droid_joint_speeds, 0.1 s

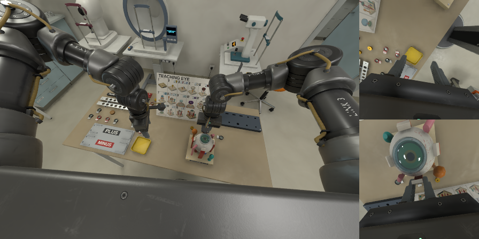R joints 91 15 -114 108 -66 -4 9, 441 -114 1006, -4 1 -100, 14 99 0, 22. L joints 104 24 -113 134 -69 -2 115, 378 176 1098, -1 0 -100, -99 -15 1, 63. Torso joints 910. Base. Camera 120 6 1592, 54 4 -84, 7 -100 0

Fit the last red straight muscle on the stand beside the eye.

[-0.04, -0.03, -0.01, -0.05, 0.01, -0.03, -0.01, 0.88, 0.00, 0.01, 0.00, 0.01, 0.00, -0.01, 0.00, 0.42, 0.000, 0.000, 0.000, 0.00]
